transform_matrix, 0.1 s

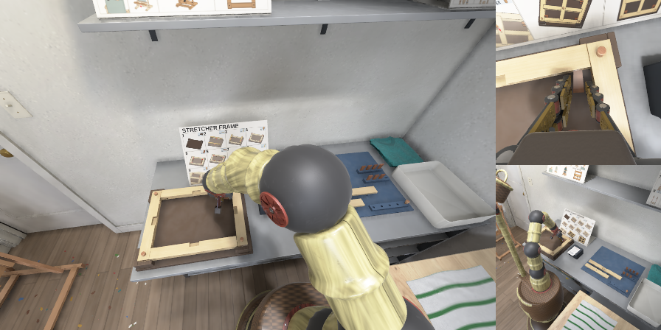R 528 292 858, 38 -2 -93, -2 -100 1, 26. Base. Camera 54 195 1610, 66 -1 -75, -1 -100 0
matrix: 0.926 -0.022 0.376 0.528 -0.015 -1.000 -0.020 0.292 0.377 0.013 -0.926 0.858; gripper: 0.026
base: 0.000 0.000 0.000

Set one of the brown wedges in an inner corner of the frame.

matrix: 0.935 -0.017 0.355 0.521 -0.014 -1.000 -0.011 0.294 0.355 0.006 -0.935 0.857
